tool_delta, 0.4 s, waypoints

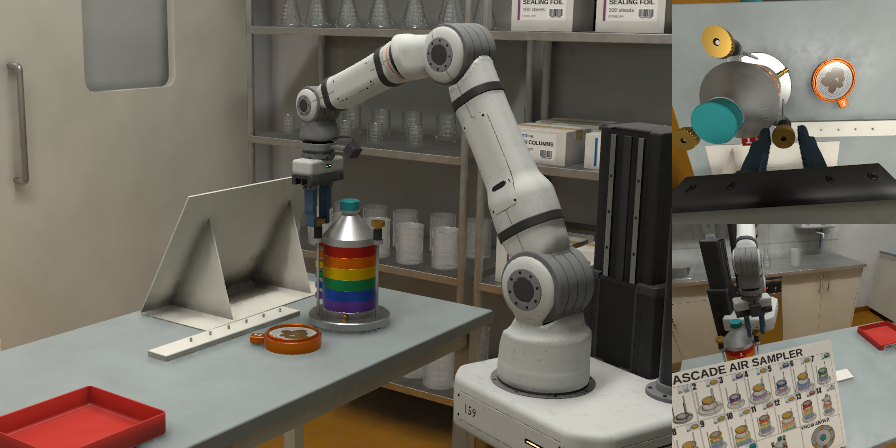R -34 403 1982, -1 100 -1, -57 -1 -82, 33. Base. Camera 621, 0 20 98, 100 0 0

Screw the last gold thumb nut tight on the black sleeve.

R500501499500500400500 B500500500
